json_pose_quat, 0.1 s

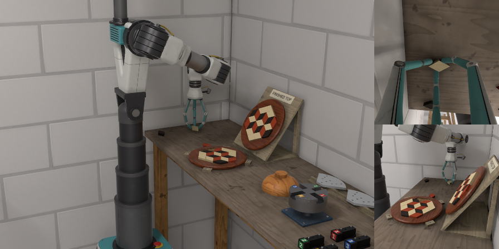R 424 267 819, 0 0 -100, -38 -92 0, 31, tips 0 -20 199, 20 10 199, -20 10 199. Base. Camera -618 -1912 1596, 40 87 -30, 91 -42 0
{"arm": {"position": [0.424, 0.267, 0.819], "rotation": [0.001, -0.981, 0.195, 0.001], "gripper": 0.031, "thumb": [0.000, -0.020, 0.199], "index": [0.020, 0.010, 0.199], "middle": [-0.020, 0.010, 0.199]}, "base": [0.000, 0.000, 0.000]}

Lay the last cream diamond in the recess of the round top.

{"arm": {"position": [0.422, 0.264, 0.846], "gripper": 0.032, "thumb": [0.000, -0.022, 0.200], "index": [0.019, 0.012, 0.199], "middle": [-0.019, 0.011, 0.199]}}
